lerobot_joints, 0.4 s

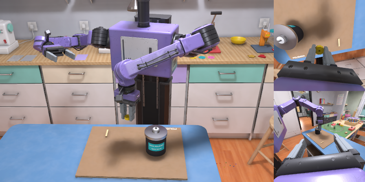R joints 116 133 75 131 0 -83 122, 322 -320 294, 39 91 -12, 91 -37 18, 94. L joints 120 25 59 97 92 84 29, 499 81 140, 0 -1 -100, -12 -99 1, 27. Torso joints 707. Camera 1386 466 773, -82 -32 -47, -35 94 -3
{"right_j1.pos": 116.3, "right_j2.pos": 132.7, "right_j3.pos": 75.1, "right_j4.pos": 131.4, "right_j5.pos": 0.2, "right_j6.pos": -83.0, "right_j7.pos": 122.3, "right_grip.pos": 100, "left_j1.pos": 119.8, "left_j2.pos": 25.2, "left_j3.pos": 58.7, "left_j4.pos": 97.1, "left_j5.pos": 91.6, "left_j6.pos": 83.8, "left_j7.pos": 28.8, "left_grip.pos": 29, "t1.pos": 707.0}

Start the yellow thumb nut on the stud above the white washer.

{"right_j1.pos": 116.3, "right_j2.pos": 132.7, "right_j3.pos": 75.1, "right_j4.pos": 131.4, "right_j5.pos": 0.1, "right_j6.pos": -82.9, "right_j7.pos": 122.3, "right_grip.pos": 100, "left_j1.pos": 126.3, "left_j2.pos": 35.8, "left_j3.pos": 54.4, "left_j4.pos": 98.6, "left_j5.pos": 91.2, "left_j6.pos": 89.2, "left_j7.pos": 38.3, "left_grip.pos": 0, "t1.pos": 707.0}
